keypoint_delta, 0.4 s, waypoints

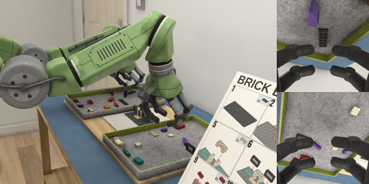R 81 324 752, 15 97 19, -79 0 62, 24, tips 18 -20 130, 18 20 130, -18 20 131, -18 -20 131. L -22 371 1260, 28 87 40, -82 0 58, 24, tips 18 20 131, 18 -20 131, -18 -20 131, -18 20 131. Base. Camera 425, 0 31 95, 100 -1 0

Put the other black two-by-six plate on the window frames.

R500500500496500503504500497t500500500i500500500m500499500r500501500 L500530500t500500500i500500500m500500500r500500500 B500500500
